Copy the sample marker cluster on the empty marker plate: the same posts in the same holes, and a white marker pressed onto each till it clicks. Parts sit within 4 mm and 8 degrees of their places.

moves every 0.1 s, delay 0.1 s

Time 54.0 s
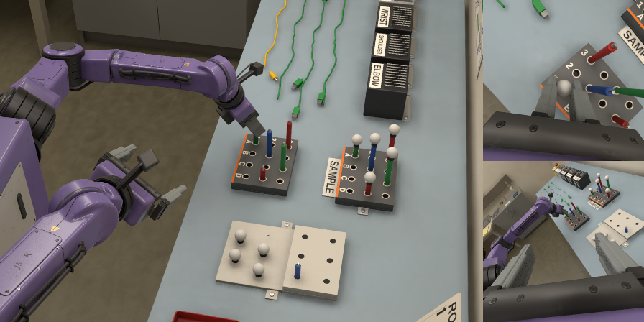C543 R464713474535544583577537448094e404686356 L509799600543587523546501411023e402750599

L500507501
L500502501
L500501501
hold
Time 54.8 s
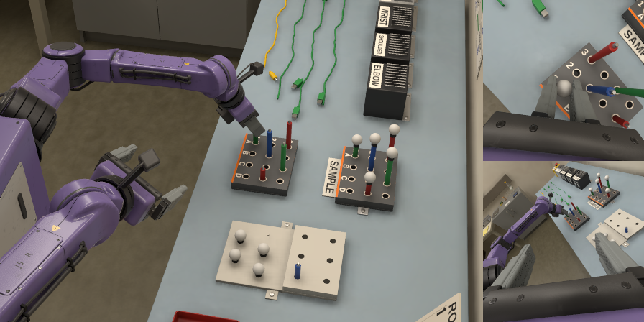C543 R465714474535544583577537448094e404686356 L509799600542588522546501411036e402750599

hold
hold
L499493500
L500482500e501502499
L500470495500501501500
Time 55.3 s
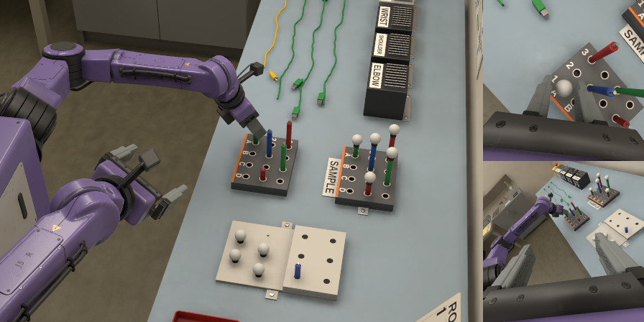C543 R465714475535544583577537448094e404686356 L509797600542588522546501411036e402750599

L499461485500503501500
L497463470500505501500
L495472454500507500500
L494484443499508500500
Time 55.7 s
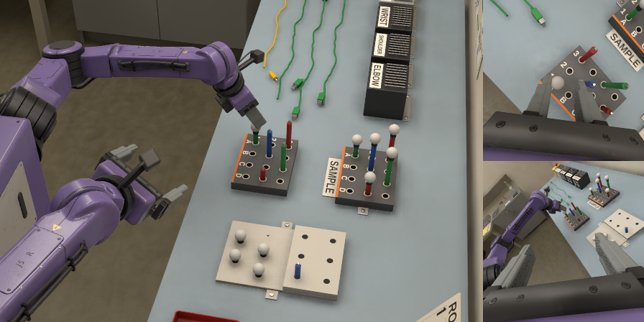C543 R465714475535544583577537448094e404686356 L508785591543588520541501409036e403748599

L493492437499510501500e509492501
L493497435500511501500
L493499434500512501500
L493500434499512501500
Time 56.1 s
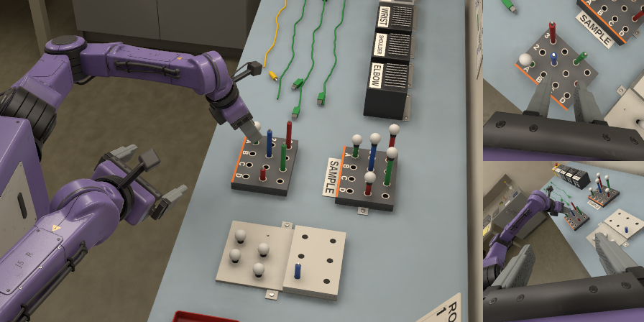C543 R465714475535544583577537448094e404686356 L505782569545588515529501404036e407744599

L492500434499512501500
L492501434499512501500
L492504434499512501500
L493509436499511501500
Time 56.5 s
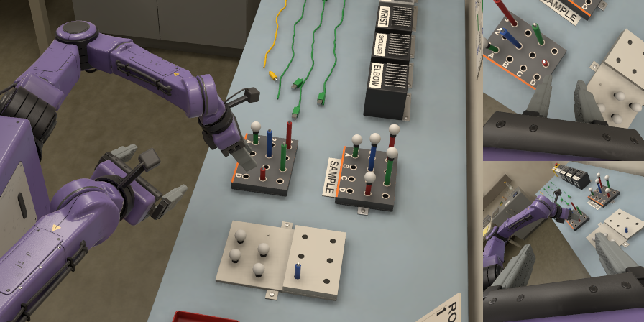C543 R465714475535544583577537448094e404686356 L502783546545589508515501401036e416732599

L493517438499511501500
L494526447499510501500
L495536460499509500500
L497539476499506500500
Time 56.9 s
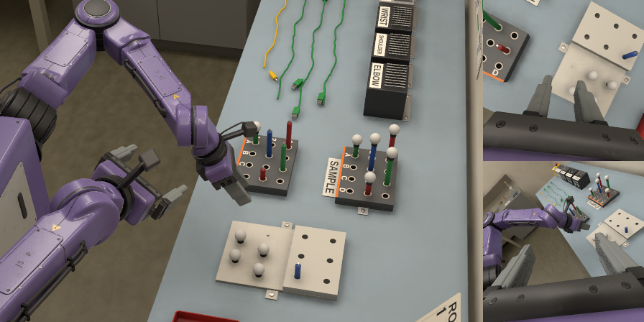C543 R465714474535544583577537448094e404686356 L500791527545589503504502400036e430717592

L498535488
L499524496499502500500
hold
L499504500
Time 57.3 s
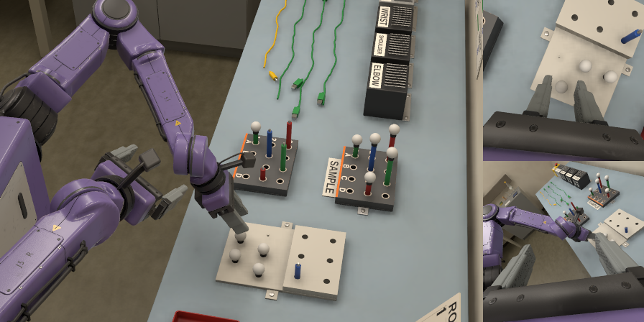C543 R465714475535544583577537448094e404686356 L499800524545589501501501400036e435717589

hold
hold
hold
L500513500
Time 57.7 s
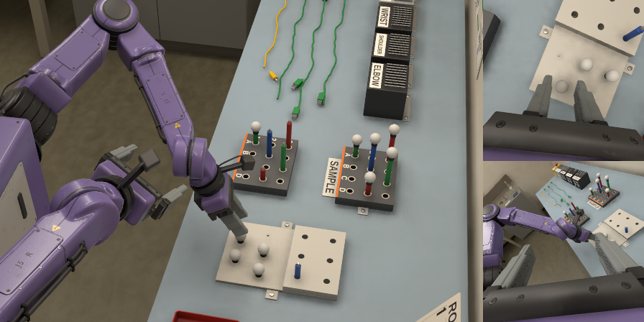C543 R465714475535544583577537448094e404686356 L499801524545589501500500400036e435717590

L500525500
L500530500
L500524500
L500513500
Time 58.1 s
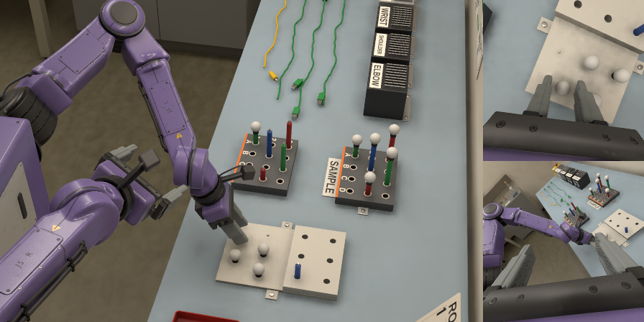C543 R465714474535544583577537448094e404686356 L499810524545589501500501400036e439718587

hold
hold
hold
L500500500
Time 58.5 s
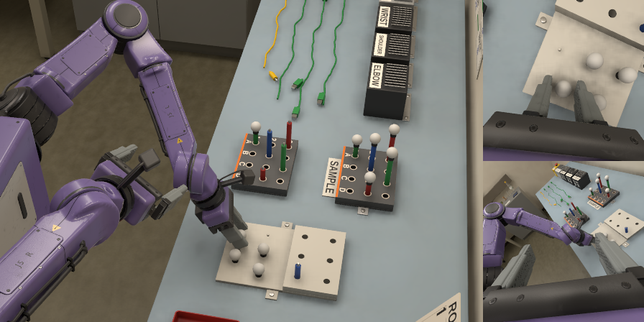C543 R465714475535544583577537448094e404686356 L499810524545589501500500400036e439718587

L500500500500500500464
hold
hold
hold
L500499500
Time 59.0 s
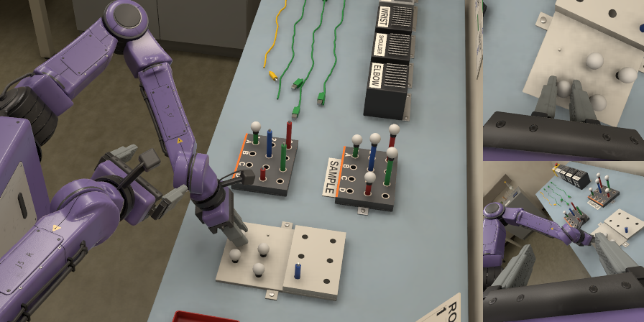C543 R465714475535544583577537448094e404686356 L499810524545589501500500400023e439718587

L500491500
L500481501500499500500
L502466506500497500500e483499510
L504458513500495500500e475502516
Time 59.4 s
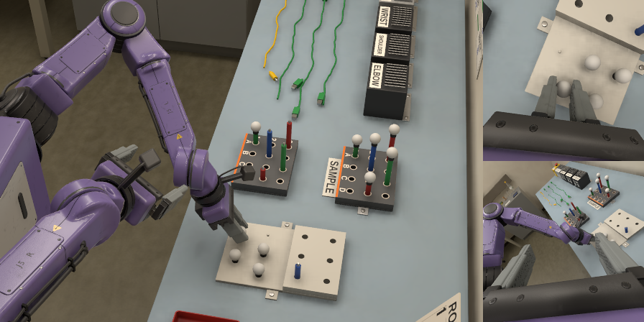C543 R465714474535544583577537448094e404686356 L499805525545589501502500400023e436717589

L508456527500493500500
L512461541500492500500
L515473553500490500500
L517484560501490500500
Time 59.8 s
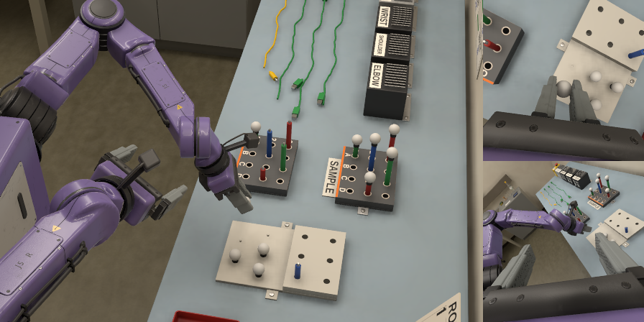C543 R465714474535544583577537448094e404686356 L504790540545589505512500401023e424723596

L518494563501489501500
L519499564501490500500
L517503560501491500500
L514507553501493500500
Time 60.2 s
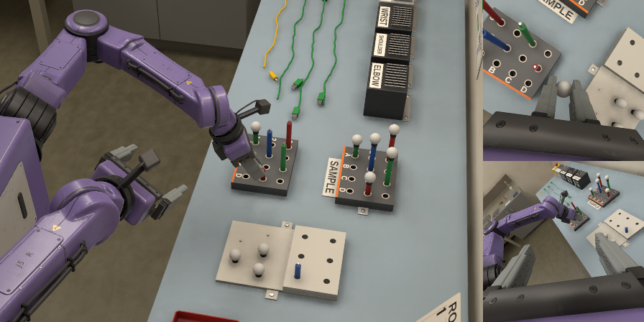C543 R465714474535544583577537448094e404686356 L510790561544589510523500403023e416733599

L510512537501495500500
L506516520
L502513507
hold
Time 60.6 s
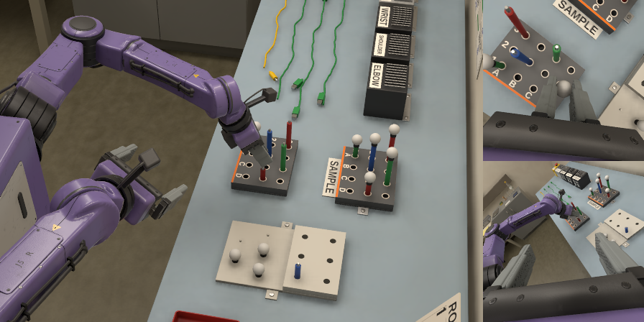C543 R465714475535544583577537448094e404686356 L513795568543589513526501404023e415735599

hold
hold
hold
L500503500
L500507500
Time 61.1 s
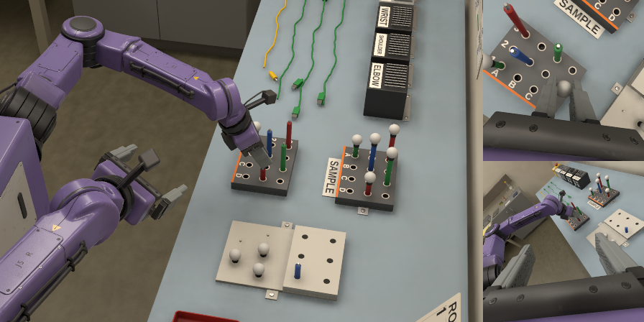C543 R465714475535544583577537448094e404686356 L512795568543589512526501404023e414735599

L500510500
L500512500
L500514500
L500515500
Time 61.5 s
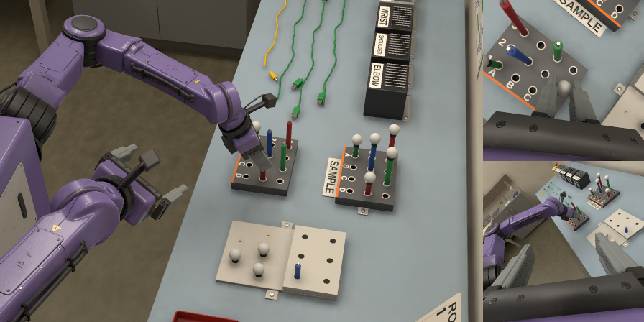C543 R465714475535544583577537448094e404686356 L513798568543589512526501404023e415734599

L499514500
L499513501
L499507501
L499502502
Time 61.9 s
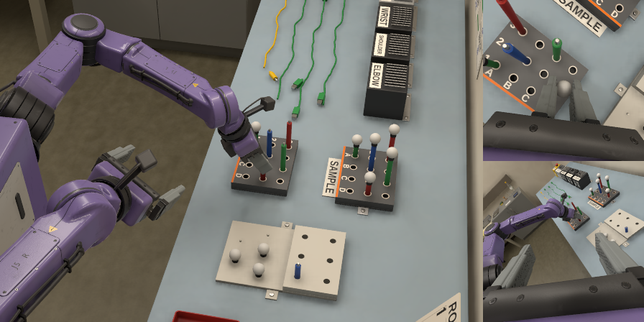C543 R464713474535544583577537448094e404686356 L513799568545588513526501404023e415734599

L500501502
hold
L499501501
hold
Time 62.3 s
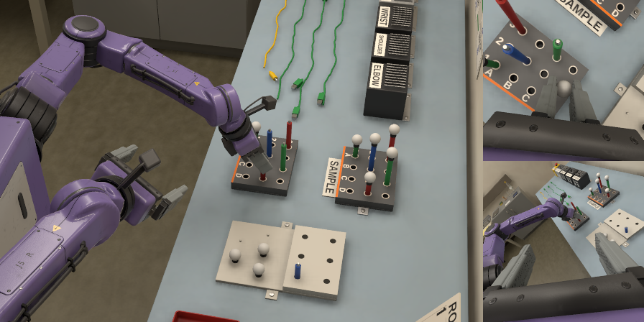C543 R465714474535544583577537448094e404686356 L513799568544589512526500403023e415734599

hold
hold
L500501501500500500513
hold
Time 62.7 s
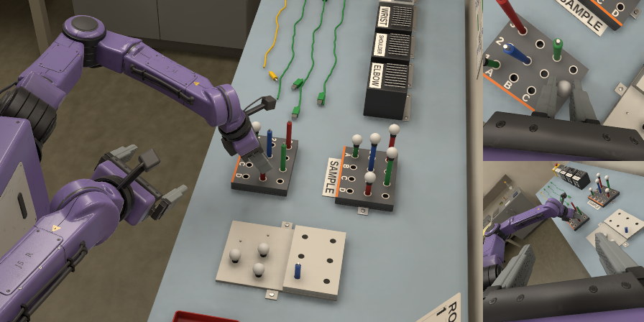C543 R465714474535544583577537448094e404686356 L512799568544589512526500403025e415735599

hold
hold
L500498499
L500489499
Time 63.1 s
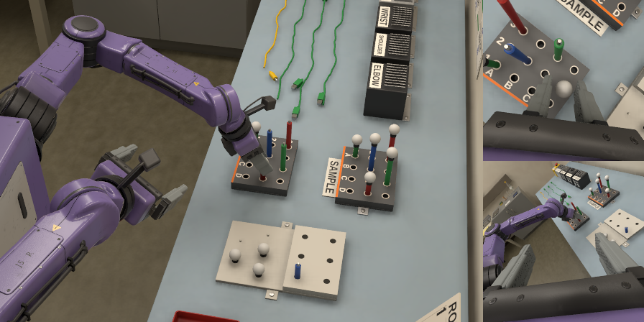C543 R465714475535544583577537448094e404686356 L512799568544589512526500404036e415735599

L500479497
L500473488500501500500
L500475474500503500500
L500482458500506500500
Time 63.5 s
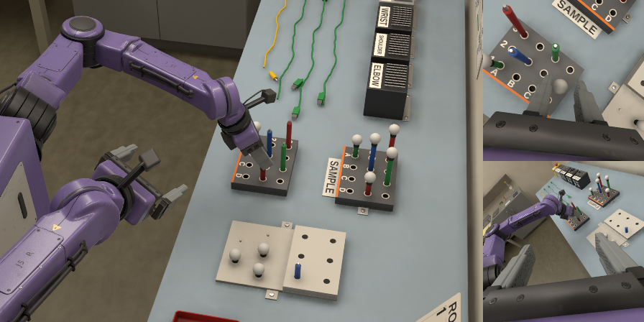C543 R464714475535544583577537448094e404686356 L512790563544589511524500403036e415734599

L500490448500508500500
L499496442500509499500
L499499440500510499500
L499501440500511499500
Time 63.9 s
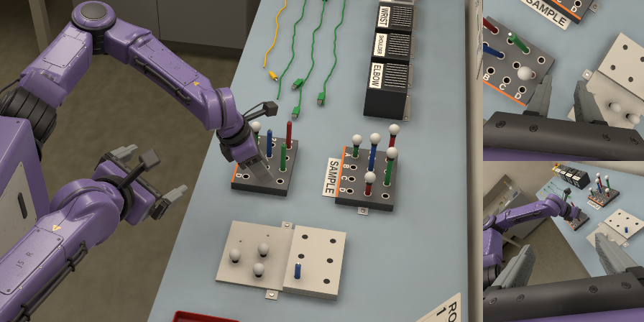C543 R465714475535544583577537448094e404686356 L512788543546589507514501401036e425721595

L500502440500511499500e536471477
L500505440499511499500e536475474
L499510442499510499500e536480471
L499518451499509499500e533487472
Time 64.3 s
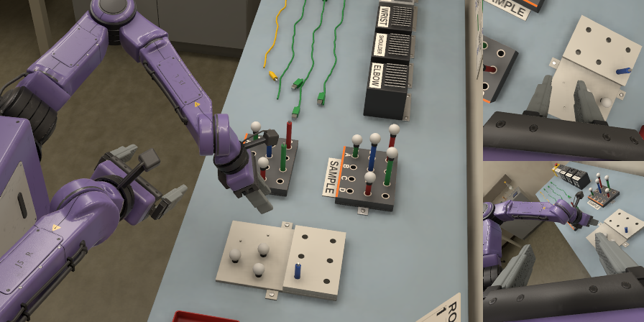C543 R465714475535544583577537448094e404686356 L512791523547588501501501400036e438711586

L499525462499507499500
L500526477499504499500
L500523489
L500515497
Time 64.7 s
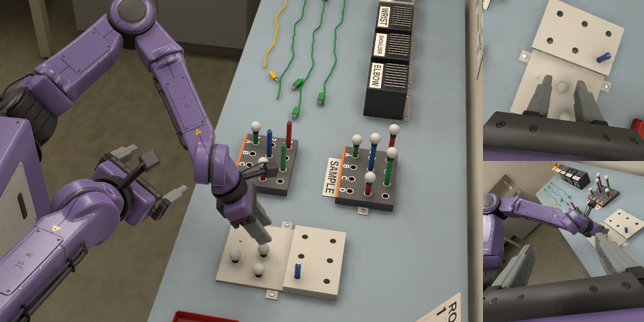C543 R465714474535544583577537448094e404686356 L511799515548588499497501400036e447710578

hold
hold
hold
L500513501
L501525501
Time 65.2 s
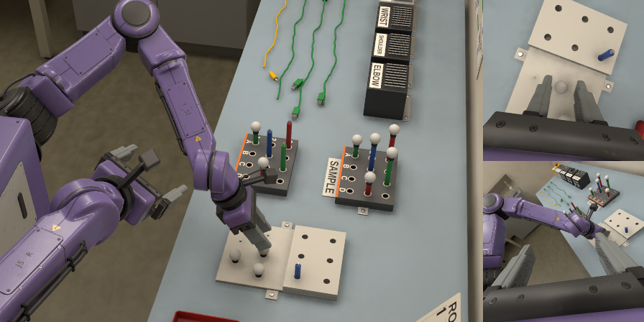C543 R465714474535544583577537448094e404686356 L511801515548588498496500400036e447711578

L500530501
L500523501500501500500
L499513500
L499506500
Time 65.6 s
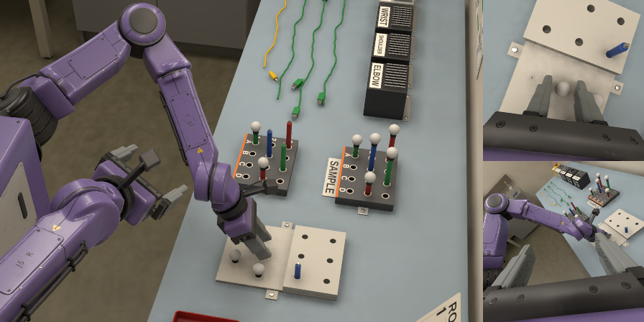C543 R465714474535544583577537448094e404686356 L511810515548588498496500400036e450714576

hold
hold
hold
L500500500500500500464
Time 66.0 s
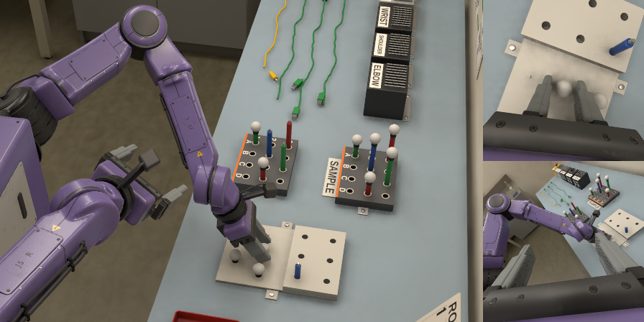C543 R465714474535544583577537448094e404686356 L511811515548588498496500400036e451714576

hold
hold
hold
L500495500
L500486500e495497504
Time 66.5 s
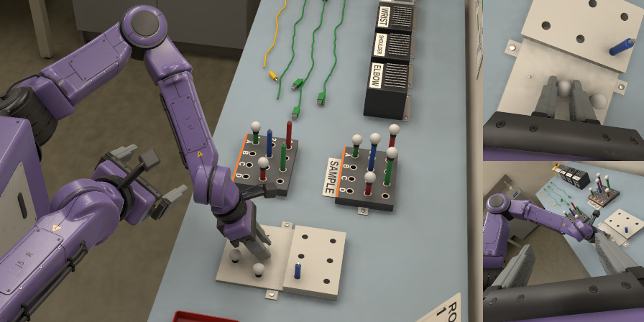C543 R465714474535544583577537448094e404686356 L511810515548588498496500400023e451714576

L501474502500499500500e490493508
L501461505500497500500e485489511
L503453513500495500500e479487515
L504449522500494500500e474489518
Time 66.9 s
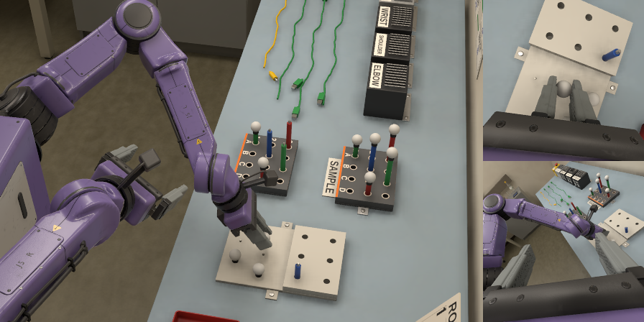C543 R465714474535544583577537448094e404686356 L512799517548588499498500400023e446711580

L507453534501493500500e470496523
L509459544501492500500
L511468552501492500500
L512476557500491500500
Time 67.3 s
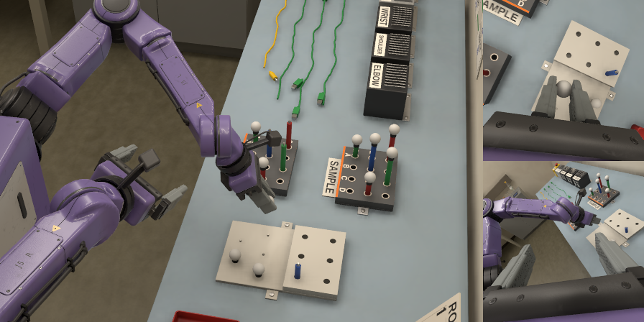C543 R465714474535544583577537448094e404686356 L515782533549587504508500400023e435711588

L512483560500491500500
L512488562500490500500
L512493563501490500500
L512497564501490500500
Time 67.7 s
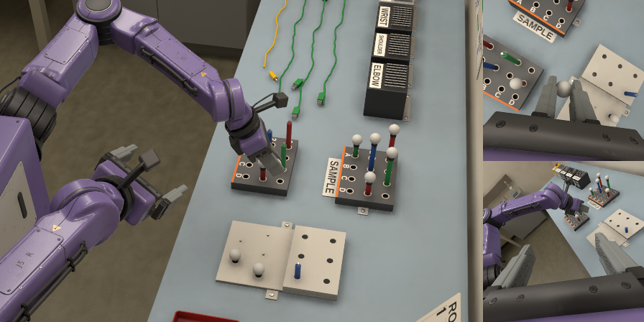C543 R465714475535544583577537448094e404686356 L520778554548587509519500402023e425719595

L513499564501491500500
L513499564501491500500
L512500563501491500500
L512501563501492500500
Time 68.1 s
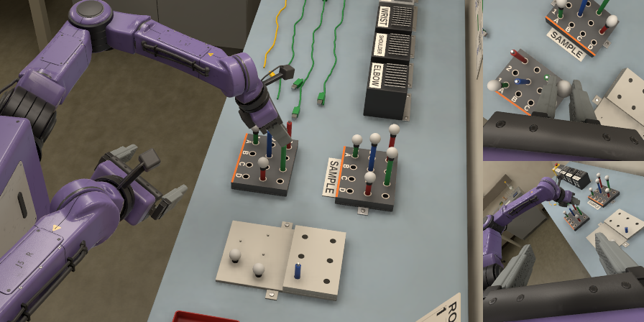C543 R465714475535544583577537448094e404686356 L524778573546587514528500404023e421724597

L511503560501493500500
L511504556501494500500
L508509543501495500500
L505514526
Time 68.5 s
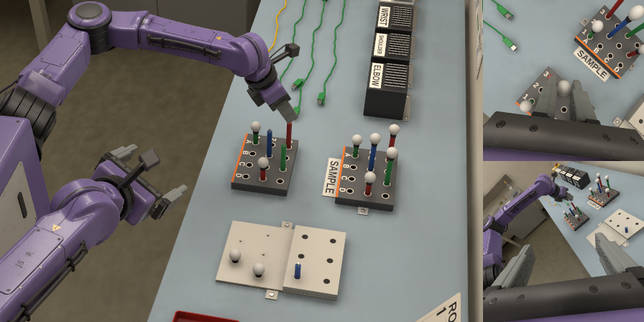C543 R465714475535544583577537448094e404686356 L528780593545588517536500407023e421725597

L502515511
hold
L500503501
hold
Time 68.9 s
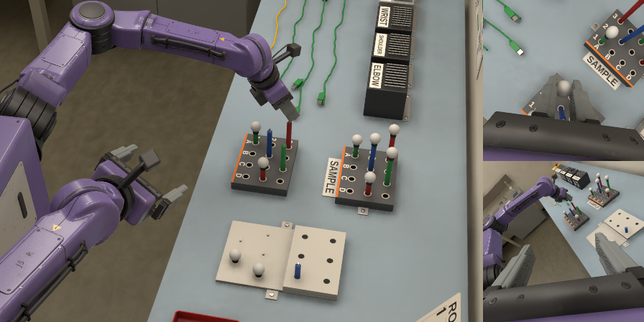C543 R465714475535544583577537448094e404686356 L529783596545587518536501407023e421725597

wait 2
L500503500
L500507500
L500510500
L500512500
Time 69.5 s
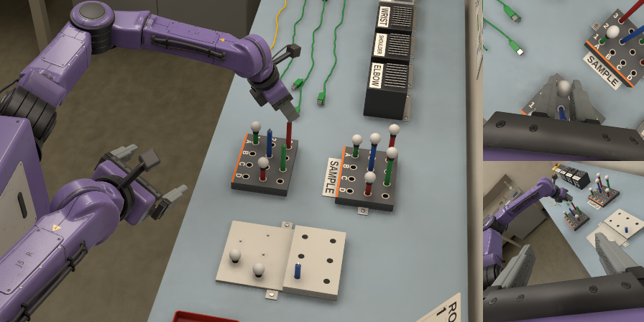C543 R465714475535544583577537448094e404686356 L528785596545587519537501407023e422725597

L500514500
L500515500
L499514500
L499513501499500501500
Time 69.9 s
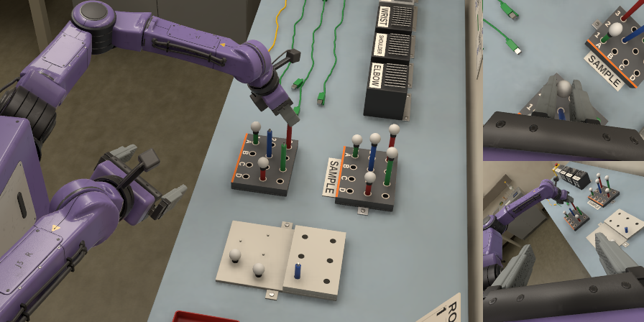C543 R464713474535544583577537448094e404686356 L529787595546587519536501407023e422724597

L500507502
L500502502
L500501502
L500501501
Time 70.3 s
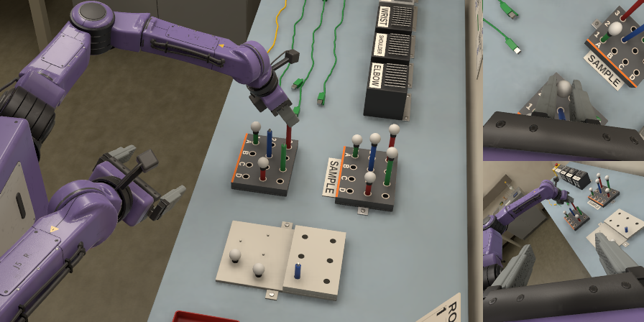C543 R464714474535544583577537448094e404686356 L529787596546587518536500407023e422725597

hold
hold
L499501500500500501513
hold
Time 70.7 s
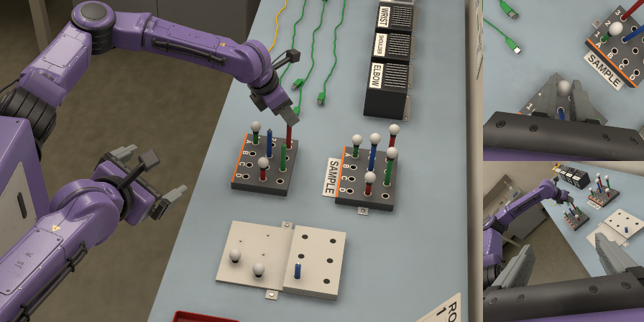C543 R465714474535544583577537448094e404686356 L529787596545587518536500407024e422725597

hold
hold
L500493500
L501481500
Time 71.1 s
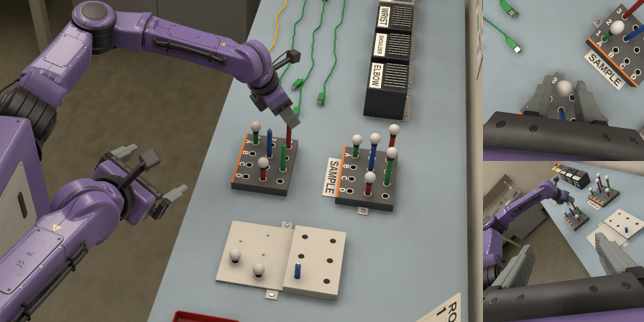C543 R465714474535544583577537448094e404686356 L528787596545588518536500407036e422725597

L498473492
L492473477500502500500
L485480460500504500500
L481488447500506500500
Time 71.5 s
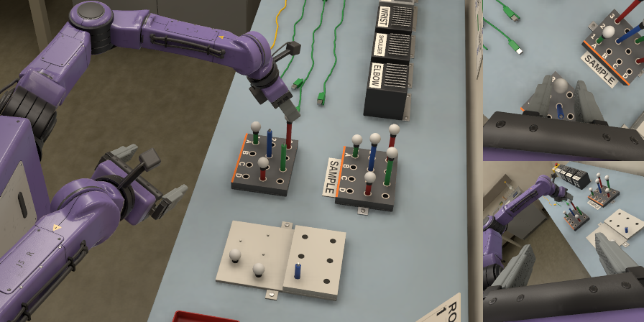C543 R465714475535544583577537448094e404686356 L526779590545588517535500406036e419727598

L479494440500508500500
L478498437500509501500
L477500436500509501500
L477501436500510501500
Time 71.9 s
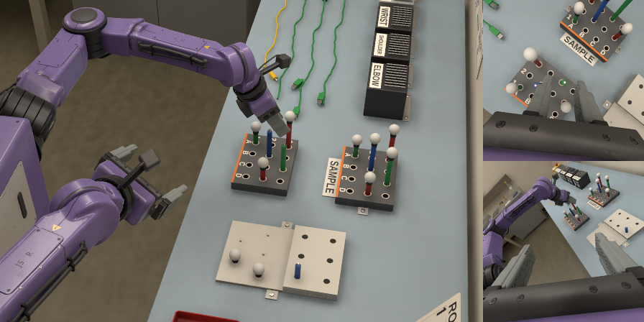C543 R465714475535544583577537448094e404686356 L518777568547588513525501403036e418729599

L476501436499510501500
L477500436499511501500e511485496
L477501436499511501500e514479494
L477502436499511501500e518474491
